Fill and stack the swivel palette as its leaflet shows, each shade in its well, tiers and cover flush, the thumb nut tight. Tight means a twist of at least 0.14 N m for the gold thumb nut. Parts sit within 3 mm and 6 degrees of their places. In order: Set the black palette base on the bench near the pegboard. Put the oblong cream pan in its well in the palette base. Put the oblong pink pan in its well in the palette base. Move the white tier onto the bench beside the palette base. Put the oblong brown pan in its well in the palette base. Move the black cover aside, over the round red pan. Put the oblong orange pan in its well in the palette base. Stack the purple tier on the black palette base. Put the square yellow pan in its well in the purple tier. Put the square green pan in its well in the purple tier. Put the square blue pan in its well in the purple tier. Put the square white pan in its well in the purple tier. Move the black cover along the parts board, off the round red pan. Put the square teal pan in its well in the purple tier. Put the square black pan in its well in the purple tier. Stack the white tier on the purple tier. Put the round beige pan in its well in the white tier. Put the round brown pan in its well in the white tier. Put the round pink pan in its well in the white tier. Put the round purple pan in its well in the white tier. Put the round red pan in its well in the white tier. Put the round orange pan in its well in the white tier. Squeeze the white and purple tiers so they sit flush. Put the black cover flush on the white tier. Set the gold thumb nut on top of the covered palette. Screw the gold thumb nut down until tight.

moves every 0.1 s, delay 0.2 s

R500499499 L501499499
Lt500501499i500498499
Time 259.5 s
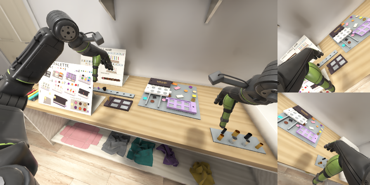C538 R573572321500600500538500592096t515488623i521606624m504606625r487607622l472604602e621547252 L459555366501600501462501407096t515512623i521394624m504394625r487393622l472396602e398554313

L500499498t500508497i500491496m500495498r500498499
R501499498 Lt499515492i500484491m500490494r500492495l499495497
Lt501520487i500478485m500481487r500485490l499489492
Lt502518486m500481486r500483488l498482484
Lt499511490i500489489l499486487
Lt499506494m500493494r500492494
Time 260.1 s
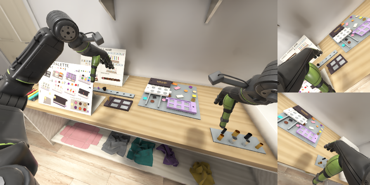C538 R573572321501600500538500592096t515488623i521606624m504606625r487607622l472604602e621547252 L459556366501600500462501407096t515526616i521381618m504384619r487386617l471391599e397554313

Lr500494495l499496495
Lt500499501i500501501m500501501r500498498l500499499
R503499495 L501503502t500492507i500513510m500512510r500511509l502505505
R508499490 L502511508t500488510r500512509
R515499481 L503523516500499500500t500488509i500511508m500511508r500510508
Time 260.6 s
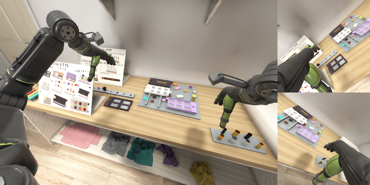C538 R573572321500600500538500592096t515488623i521606624m504606625r487607622l472604602e621547252 L459556366501600500462501407096t515536607i521370607m504370609r487371606l470377586e397554313

R522499472 L504535524500498500500t500492505l501503503
R527499465 L505545531500497500500i500504502m500502501l500505504
R531500460 L506551536501495500500t500505497i500501501m500501501l500503503
R533500458 L506554538501494501500t500503498l500503502
R534499458 L506556538501494501500t500501500l500501501
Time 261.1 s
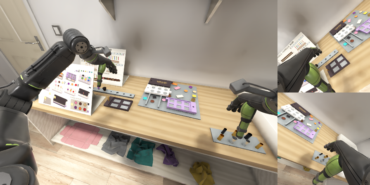C538 R580572312500600500538500592096t515488623i521606624m504606625r487607622l472604602e628548239 L460568375501600500464500407096t515523617i521384618m504383619r487383616l472383592e398559314

R532499459500500500500 L505555533501495500500t500497502
R528499462 L503551524501496500500t500491504i500505502m500503501
R523498469 L502542513t500499500i501500500m500500499e506512501
R517499478 L501529505t500499500i500499500
R510499487 L499516501t500502499
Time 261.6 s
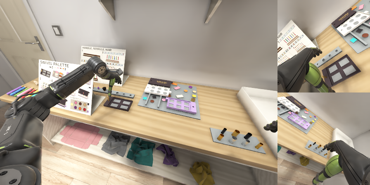C538 R598572290500600500538500592096t515488623i521606624m504606625r487607622l472604602e631550207 L463600395500600499473499404096t515522618i521385619m504384620r487383616l472387595e405569317

R504499494 L500506499m500499500
hold
hold
hold
hold
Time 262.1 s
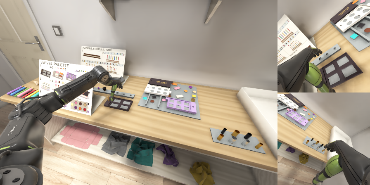C538 R604572283500600500538500592096t515488623i521606624m504606625r487607622l472604602e630550197 L463609397500600500474500403096t515521618i521384619m504384619r487383616l472387595e406572317

L499498499
R499498498 L499497499
hold
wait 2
L499504498
L499509498
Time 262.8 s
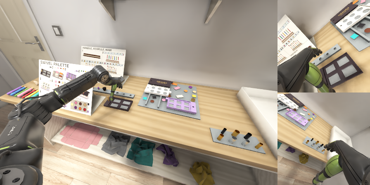C538 R604572283500600500538500592096t515488623i521606624m504606625r487607622l472604602e630550197 L463608397500600500474500403096t515521618i521384619m504384619r487383616l472387595e406572317

L499512498
L500513499
L500515499
L500515499
L499515498
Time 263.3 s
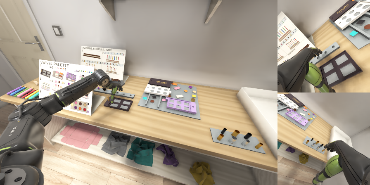C538 R604572283500600500538500592096t515488623i521606624m504606625r487607622l472604602e630550197 L463614396500600500474500403096t515521618i521384619m504384619r487383616l472387595e405573316

L499515498
L499514499
L500514499
L500512499
L500510498
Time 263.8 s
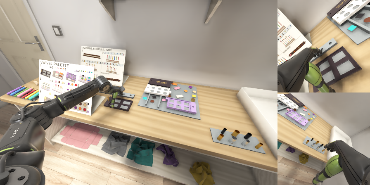C538 R604572283500600500538500592096t515488623i521606624m504606625r487607622l472604602e630550197 L463622396500600500474500403096t515521618i521384619m504384619r487383616l472387595e406576315

L499505499
hold
L500498499
hold
L500499499
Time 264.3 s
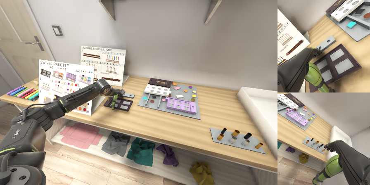C538 R604572283500600500538500592096t515488623i521606624m504606625r487607622l472604602e630550197 L463626396500600500474500403096t515521618i521384619m504384619r487383616l472387595e406578315

L500500499
L499502499
L499502499499500500500
L500502499
L500502499
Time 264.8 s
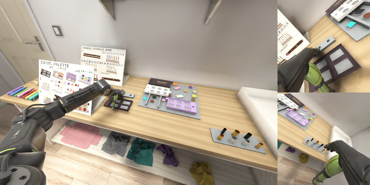C538 R604572283500600500538500592096t515488623i521606624m504606625r487607622l472604602e630550197 L463627396500600500474500403096t515521618i521384619m504384619r487383616l472387595e406578315

L499503499
L499503499
L500502499
L500502499
L500503499
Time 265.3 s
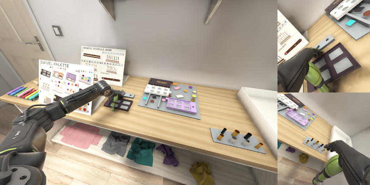C538 R604572283500600500538500592096t515488623i521606624m504606625r487607622l472604602e630550197 L463629396500600500474500403096t515521618i521384619m504384619r487383616l472387595e406579315

L500499499
hold
hold
hold
hold
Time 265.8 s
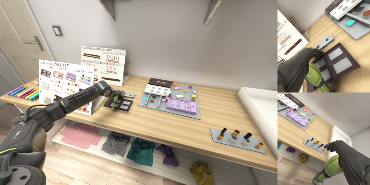C538 R604572283500600500538500592096t515488623i521606624m504606625r487607622l472604602e630550197 L463629396500600500474500403096t515521618i521384619m504384619r487383616l472387595e406579315

Lm500501501
hold
L499498499
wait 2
Li500502501m500502501r500502501l500501501
Lt500489506i500514507m500513506r500513506l500510507
Lm500513505l500511508
Li500515505m500513504r500511504l500510507
Lt500487503i500512502m500513502r500510501l501508505
Lt500489501i500499499m500511501r500512500l501507504
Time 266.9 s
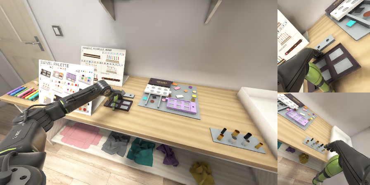C538 R604572283500600500538500592096t515488623i521606624m504606625r487607622l472604602e630550197 L463628396500600500474500403096t515515622i521394624m504389623r487393620l472394601e406579315

Lt500501500m500513501r500505500l500504502
L499503498t500494502i500501500m500502501l500501500
Lt500479504i500510502m500503501l500498499
Lt501462504i500517503m500504501r500502501
Lt501461503i500517503m500506501r500504501
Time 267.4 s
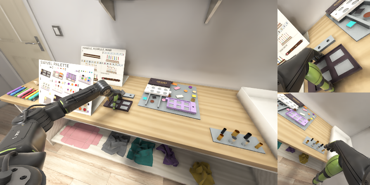C538 R604572283500600500538500592096t515488623i521606624m504606625r487607622l472604602e630550197 L463628396500600501474501403096t515512623i521400626m504401625r487402621l472404607e406579315

L499498499t501459503i499521502m500510500r500506501l499501500
L499490499i499522502
L499476499i499522502
L500461500i500520501
L503454496
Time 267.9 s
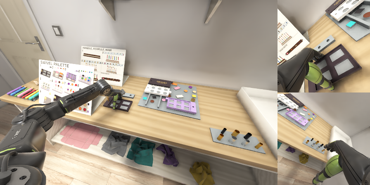C538 R604572283500600500538500592096t515488623i521606624m504606625r487607622l472604602e630550197 L463626396500600499474499403092t515509624i521401626m504402625r487402622l473407608e406578315

L508454490
L516464481
L524478472
L527493467500500500500t499462502i500521502r501506501
L527503467
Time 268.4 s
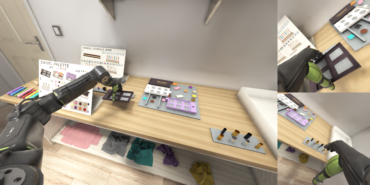C538 R604572283500600500538500592096t515488623i521606624m504606625r487607622l472604602e630550197 L466606392500600500474500403091t516508624i521401626m504401625r487401622l473408608e405572316

L520510475
L510514488
L502512496
hold
hold
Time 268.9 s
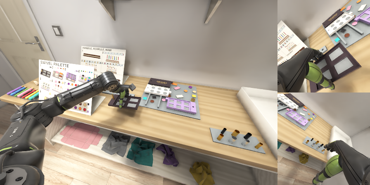C538 R604572283500600500538500592096t515488623i521606624m504606625r487607622l472604602e630550197 L477608379500600500474500403091t516507625i521401626m504401625r488401622l473408608e406575316

hold
Lt498463502 B501500499
B505496492
L500499500 B512491480
B519484466
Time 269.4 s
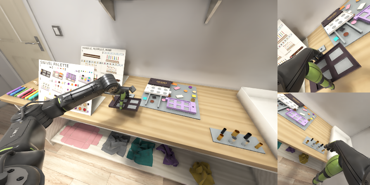C538 R604572283500600500538500592096t515488623i521606624m504606625r487607622l472604602e630550197 L478610378500600500474500403091t515507624i521401626m504401625r488401622l473408608e406575316

B527478454
B533473443
B538469434
B540465428
L500498499 B542463425
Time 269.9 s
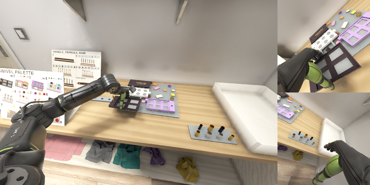C538 R604572283500600500538500592096t515488623i521606624m504606625r487607622l472604602e629550199 L478610378500600500474500403091t515508624i521402626m504401625r488401622l473408608e402576313

B542463425
B542465426
B539467430
B535470438
B530475447
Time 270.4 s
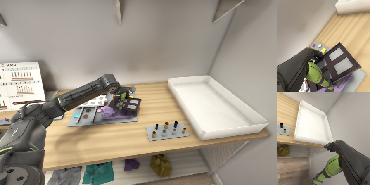C538 R603572283500600500538500592096t515488623i521606624m504606625r487607622l472604602e630550197 L478610378500600500474500403091t515507624i521402626m504401625r488401622l473408608e406575316

B525480457
B517486470
B509493484
hold
hold
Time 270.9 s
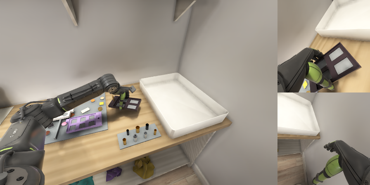C538 R603573283500600500538500592096t515488623i521606624m504606625r487607622l472604602e628550196 L477610378499600500474499403091t515507624i521402626m504401625r488401622l473407608e404575314

hold
hold
hold
hold
hold
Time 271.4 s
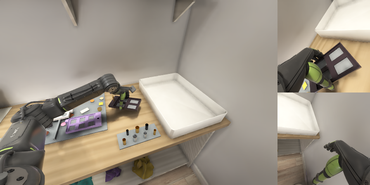C538 R604572283500600500538500592096t515488623i521606624m504606625r487607622l472604602e630550197 L478610379500600500474500403091t515508624i521402626m504401625r488401622l472407608e406575316

Lt498464502i500522502
hold
hold
hold
L500500499500499500500
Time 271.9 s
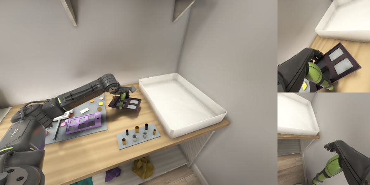C538 R604572283500600500538500592096t515488623i521606624m504606625r487607622l472604602e630550197 L478610379500600500474500403091t514508624i521402626m504401625r488401622l472407608e406575316

L501505498500496500500t500464502l500498499
L501510498500491500500
L501511498500484500500
L500509498501478500500
L500508498501475500500
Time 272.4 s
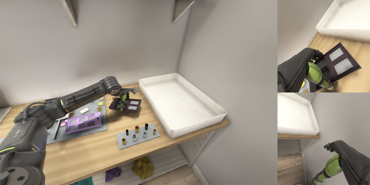C538 R604572283500600500538500592096t515488623i521606624m504606625r487607622l472604602e630550197 L478613378500600499484499401091t514508624i521402626m504401625r488401622l473407608e407577316

L500508499500475501500t501464502r500506501
L500508499500475501500
L500507499500475500500
L500508499500475500500
L500508499500475501500
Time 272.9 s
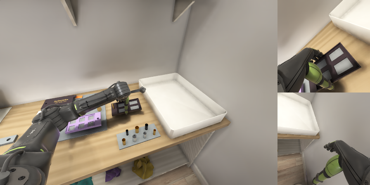C538 R604572283500600500538500592096t515488623i521606624m504606625r487607622l472604602e630550197 L478619378500600500529500404091t514508624i521402626m504401625r488401622l473408608e416583319

L500508499500476501500e522506506
L499508499500477501500
L499510499501482500500
L500511499500488500500t501465502i499522502
L499507499
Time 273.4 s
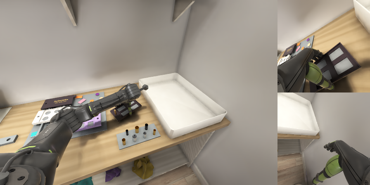C538 R603572283500600500538500592096t515488623i521606624m504606625r487607622l472604602e630550197 L478624378500600500568500426091t514508624i521402626m504401625r488401622l473407608e428587322

L499502500500499500500
hold
hold
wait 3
L499499500
hold
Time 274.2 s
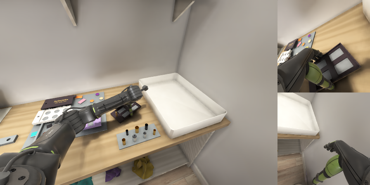C538 R603572283500600500538500592096t515488623i521606624m504606625r487607622l472604602e630550197 L478627378500600500573500431091t515508624i521402626m504401625r487401622l473407608e431589322

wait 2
L499500499
L499501500
L499502500
L500503499
L500503499
L499498499
hold
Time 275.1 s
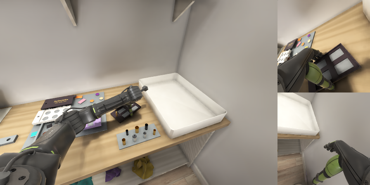C538 R603572283500600500538500592096t515488623i521606624m504606625r487607622l472604602e630550197 L478628378500600500573500431091t515508624i521402626m504401625r487401622l473406608e431590322

hold
hold
Lt499465503i500523502
hold
L500500500t499474503i500517502m500507501r500504500
Lt500491502i500505501m500502500r500501500l500499500
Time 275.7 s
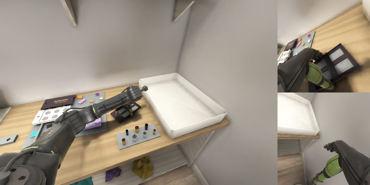C538 R603572283500600500538500592096t515488623i521606624m504606625r487607622l472604602e630550197 L478627378500600500573500431091t515508624i521402626m504402625r488401622l473406607e431590322

Lt501500500i500498500m500498500r500498500
L499499499t501502500i500497500m500496500r500497500l500497499
Lt501503499i500496499m500495500r500495500l500496498
L499496499t500510496i500490496m500488498r500489498l500489494
L499493499t500508496i500491496m500491498
L499488500t500504498i500489495r500494498
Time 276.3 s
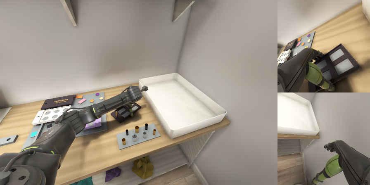C538 R603572283500600500538500592096t515488623i521606624m504606625r487607622l472604602e630550197 L478628378500600500573500431096t515511623i521399626m504399625r487399622l472404607e431590322

L499484500t500499500i500493497
L499480500t502498501
L499478499e501487507
L500480499e497482508
L499483500t498500500e496480508
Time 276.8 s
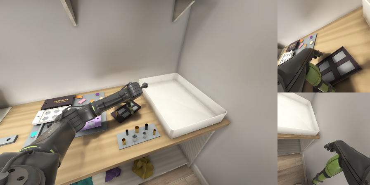C538 R603572283500600500538500592096t515488623i521606624m504606625r487607622l472604602e630550197 L478621378500600500573500431096t516517621i521392623m504389623r487389620l473396602e431588323

L499490500l499497498e498488505
Le500495502
hold
hold
Ll499496498
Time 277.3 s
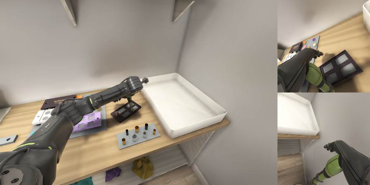C538 R603572283500600500538500592096t515488623i521606624m504606625r487607622l472604602e630550197 L478615378500600500573500431096t515516621i521392623m504389623r487389620l473396602e430581326

Li500497499m500507501r500501500
Lt500498501i498499500m500531497r500520501l500503501
Lt500497501i496501500m501556478r501552490l503536506
Lt500496502i495504501m502557456r502566461l507564487
Lm502535460r502547450l506560460
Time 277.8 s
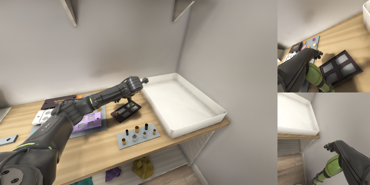C538 R603572283500600500538500592096t515488623i521606624m504606625r487607622l472604602e630550197 L478615378500600500573500431096t515516621i520391623m504409623r487401621l472396602e430581326

Lr502520461l506531455
Ll502506474
Lm501501494r500501496l500500493
Lr500500498l500500498
L499498499t500496501i500508501r500500496l500500496
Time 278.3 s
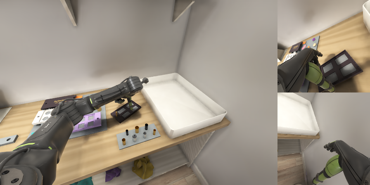C538 R603572283500600500538500592096t515488623i521606624m504606625r487607622l472604602e630550197 L478615378500600500573500431072t515513623i515395624m506456579r490460571l479461564e430581326

L497492499t500488501i500517498e497493502
L493486500t500489501i500516497e493484504
L479486500t500488499i500515488e479477501
L463489499499500501500t500490494i501513485e467479494
L448494499497500502500t500488487i501511487e461486487
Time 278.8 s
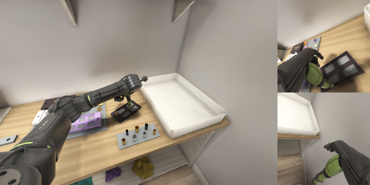C538 R603572283500600500538500592096t515488623i521606624m504606625r487607622l472604602e630550197 L477612378500600500573500431054t515502624i515411623m507456575r490460567l479461560e428577327

L440497500496501503500t500488484i500505494e458488482
L436499500496501504500t501489487i500502498
L436499500495501505500t499498499i500504499
L437499499495501505500t500494502i502510497m500500498r500499498l500499498
L437500500495501505500t500498498i500502500m499500500r500499500l500499500
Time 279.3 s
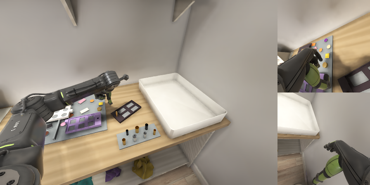C538 R604572283500600500538500592096t515488623i521606624m504606625r487607622l472604602e630550197 L447609378495600495572500431027t516483608i516425608m507456574r490460567l479461559e408569319

L438501500496502505500t501493496i501504499m500500499r500500499l500500499
L440504499496501504500t500503497i499496502m500500501r500500501l500501501
L453514499497501503500t500500499i500499501
L469525499i499497501
L486526499i500498500
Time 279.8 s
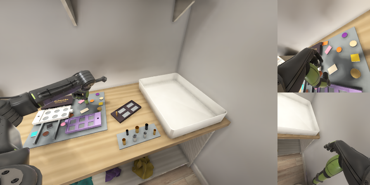C538 R604572283500600500538500592096t515488623i521606624m504606625r487607622l472604602e630550197 L414611378486598486570500429022t516480607i517430607m506456574r490460566l479461559e392563307

L496520500
L501511500t500499500
hold
hold
hold
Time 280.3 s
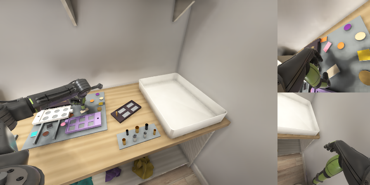C538 R604572283500600500538500592096t515488623i521606624m504606625r487607622l472604602e630550197 L408621378485598485570500428023t516480606i517427607m506456574r490460566l478461559e390564304

hold
hold
L501498499
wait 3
L501500499
L503501498
L504502497
L504502497
L505502498
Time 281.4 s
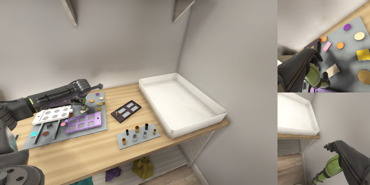C538 R604572283500600500538500592096t515488623i521606624m504606625r487607622l472604602e630550197 L409621377485598486570500429022t516479606i517427607m506456574r490460566l478461559e390564304

L505502498
L504502497
L503502497500499500500
L503503498
L502504499
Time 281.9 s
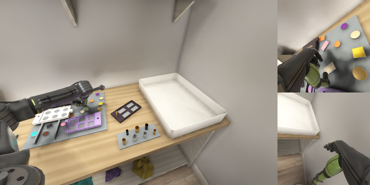C538 R604572283500600500538500592096t515488623i521606624m504606625r487607622l472604602e630550197 L411623377485598486570500428022t516479606i517427607m506456574r490460566l478461559e390565304

L502504499
L501504499
L500504499
L500505500
L500505500
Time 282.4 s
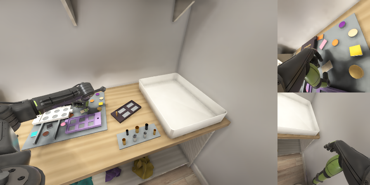C538 R604572283500600500538500592096t515488623i521606624m504606625r487607622l472604602e630550197 L412626376485598486570500429022t516479606i517427607m506456574r490460566l478461559e391566305

L500505499
L500504499
hold
L500501499
L500501499
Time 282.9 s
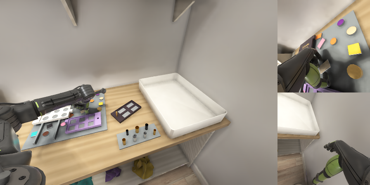C538 R604572283500600500538500592096t515488623i521606624m504606625r487607622l472604602e630550197 L412629376485598485570500429022t516479606i517427607m506456574r490460566l478461559e391567305

L500502499
L500501500
L500501500
L500501500
L500502499
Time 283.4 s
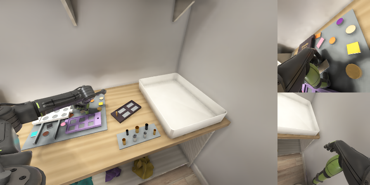C538 R604572283500600500538500592096t515488623i521606624m504606625r487607622l472604602e630550197 L412630376485598485570500429022t516479606i517427607m506456574r490460566l478461559e391567305

L500499499
Li499500501
hold
hold
hold
Li499500501
